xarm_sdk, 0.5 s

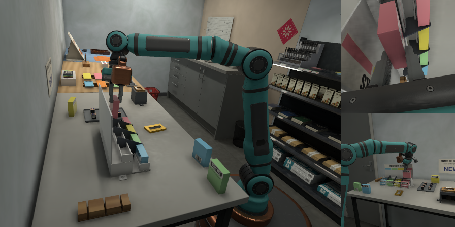R 751 -153 156, 8 35 -93, -99 -7 -11, 23. Base. Camera 832 675 453, -34 -86 -38, -94 32 11
arm.set_servo_cartesian([751.2, -153.2, 156.0, -173.5, 19.9, -83.9])
arm.set_gripper_position(181)
base.move(0.0, 0.0, 0.0)

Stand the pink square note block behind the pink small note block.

arm.set_servo_cartesian([752.2, -153.6, 130.5, -173.4, 19.9, -83.9])
arm.set_gripper_position(143)
